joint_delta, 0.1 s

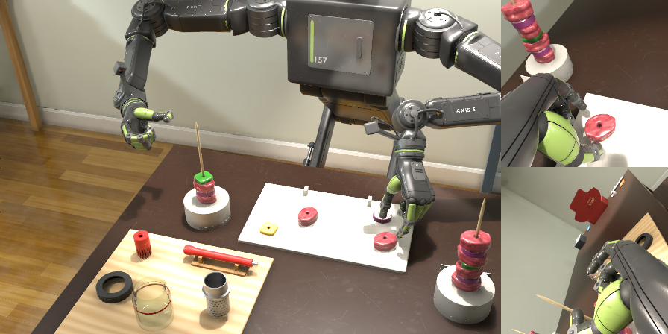R joints 80 81 -100 100 -141 -33 -41, 511 -285 212, 18 98 13, 98 -17 -6, 34, tips 16 13 109, 15 81 110, 7 43 74, -10 40 66, -21 39 60. L joints 78 59 -88 126 38 -83 121, 485 228 64, 25 -28 -93, -73 -69 1, 32, tips 14 -15 124, 15 -79 125, 7 -44 74, -10 -40 66, -21 -39 60. Torso joints 287. Base. Camera 1466 360 917, -74 -34 -59, -38 92 -5

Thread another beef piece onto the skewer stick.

R500500500500500500500499t500501501i500500500m500500499r500500499l500500499 L484521496499484523494501t500500500i500500500m500500500r500500500l500500499 B500500500
